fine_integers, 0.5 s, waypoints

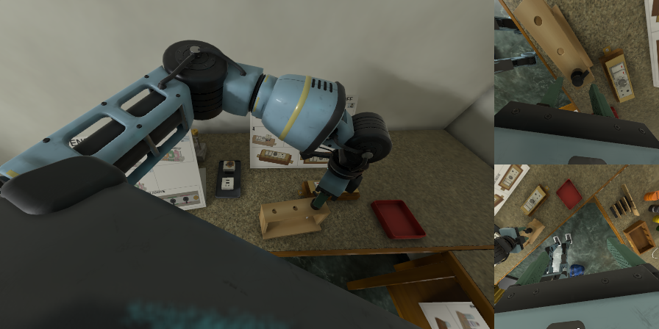R 438 -358 499, 0 0 -100, 0 -100 0, 110. L 436 -59 178, 0 1 -100, 97 -25 -1, 50. Base. Head 25 50. Camera 140 33 585, 58 27 -77, 42 -91 0
43795,-35776,49864,31415,-25,28,11000,43606,-5945,17755,-24794,-19167,-17,5028,0,0,0,4372,8744

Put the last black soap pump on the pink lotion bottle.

43792,-35780,49824,31416,-25,24,11000,43912,-5927,12805,-24693,-19435,14,5028,-5,5,0,4367,8744
